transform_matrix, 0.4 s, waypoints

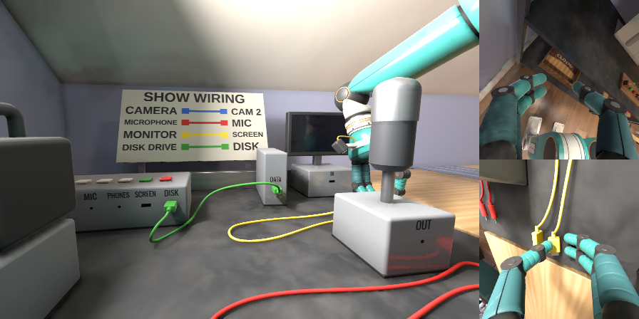R 463 -446 805, -43 1 -90, 90 -2 -43, 17, tips 0 -18 146, 12 16 147, -12 16 147. L 237 236 547, 68 -18 -72, 23 -87 44, 40, tips 0 29 145, 12 -28 146, -12 -28 146. Base. Camera 178 -32 937, 93 -35 -12, -35 -94 0
right matrix: 0.025 0.904 -0.428 0.463 1.000 -0.022 0.012 -0.446 0.002 -0.428 -0.904 0.805; gripper: 0.017; thumb: 0.000 -0.018 0.146; index: 0.012 0.016 0.147; middle: -0.012 0.016 0.147
left matrix: 0.700 0.231 0.676 0.237 0.460 -0.870 -0.179 0.236 0.546 0.436 -0.715 0.547; gripper: 0.040; thumb: 0.000 0.029 0.145; index: 0.012 -0.028 0.146; middle: -0.012 -0.028 0.146
base: 0.000 0.000 0.000

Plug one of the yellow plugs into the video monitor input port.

right matrix: 0.030 0.984 -0.173 0.450 1.000 -0.029 0.008 -0.446 0.002 -0.173 -0.985 0.802; gripper: 0.019; thumb: 0.000 -0.018 0.145; index: 0.012 0.017 0.147; middle: -0.012 0.017 0.147
left matrix: 0.700 0.231 0.676 0.237 0.460 -0.870 -0.179 0.236 0.547 0.436 -0.715 0.547; index: 0.012 -0.027 0.146; middle: -0.012 -0.028 0.147
